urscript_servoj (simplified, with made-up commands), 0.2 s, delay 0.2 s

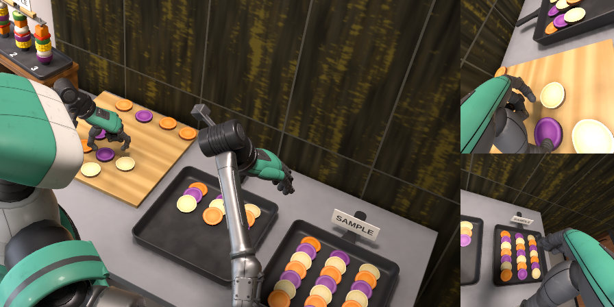R joints 102 52 -61 117 -103 103 -120, 436 -155 396, 0 0 -100, 100 0 0, 96, tips 15 -12 123, 21 106 124, 4 106 125, -13 107 122, -28 104 102. L joints -30 50 32 117 72 -63 -26, 370 409 57, 1 1 -100, -90 43 -1, 41, tips 15 -8 117, 15 -85 118, 6 -43 74, -10 -41 65, -21 -39 59. Torso joints 321. Base. Camera -120 -788 1278, 44 58 -68, 85 -52 10
right: servoj([1.7751, 0.9033, -1.0712, 2.0499, -1.7940, 1.7916, -2.0947])
right: rq_move(0)
right: set_thumb([0.015, -0.012, 0.123])
right: set_index([0.021, 0.106, 0.124])
right: set_middle([0.004, 0.106, 0.125])
right: set_ring([-0.013, 0.107, 0.122])
right: set_little([-0.028, 0.104, 0.102])
left: servoj([-0.5188, 0.8730, 0.5595, 2.0416, 1.2558, -1.1073, -0.4524])
left: rq_move(146)
left: set_thumb([0.015, -0.008, 0.117])
left: set_index([0.015, -0.085, 0.118])
left: set_middle([0.006, -0.043, 0.074])
left: set_ring([-0.010, -0.041, 0.065])
left: set_little([-0.021, -0.039, 0.059])
set_torso([0.321])
set_base([0.000, 0.000, 0.0000])

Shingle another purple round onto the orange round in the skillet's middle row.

left: servoj([-0.5309, 0.8518, 0.5690, 2.0036, 1.2573, -1.1005, -0.4712])
left: set_index([0.015, -0.085, 0.119])
left: set_middle([0.006, -0.044, 0.074])
set_base([0.000, 0.000, -0.0002])
